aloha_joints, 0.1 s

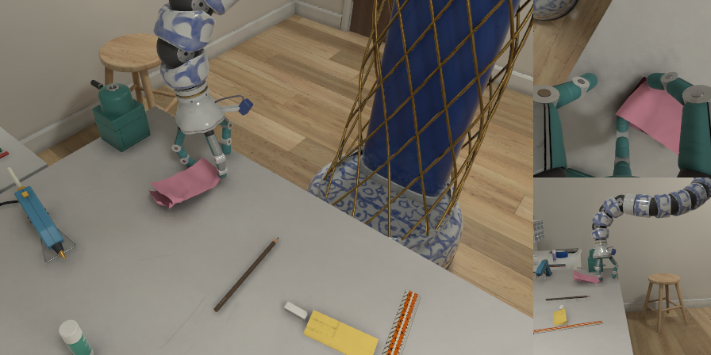R joints 33 5 -29 19 -47 -35 -26, 679 -135 22, -6 18 -98, 99 12 -3, 68, tips 0 -42 146, 37 21 146, -36 21 146. Torso joints 687. Camera 1129 370 618, -56 -46 -69, -64 77 1
[0.570, 0.090, -0.507, 0.335, -0.825, -0.609, -0.458, 0.48, 0.000, -0.042, 0.146, 0.037, 0.021, 0.146, -0.036, 0.021, 0.146, 0.687]

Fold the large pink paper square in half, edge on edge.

[0.575, 0.090, -0.507, 0.333, -0.821, -0.609, -0.456, 0.44, 0.000, -0.041, 0.147, 0.035, 0.020, 0.146, -0.035, 0.020, 0.146, 0.686]
